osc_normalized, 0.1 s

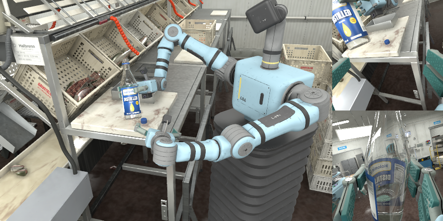R 507 -239 285, 82 51 24, 57 -78 -27, 64. L 486 -68 192, -33 -90 -28, -84 42 -35, 120. Camera 838 664 708, -42 -77 -48, -87 49 -3

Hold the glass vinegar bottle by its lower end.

[-0.073, 0.114, -0.022, -0.083, -0.018, 0.118, 0.10, -0.037, -0.015, -0.007, -0.044, 0.146, -0.010, -1.00]
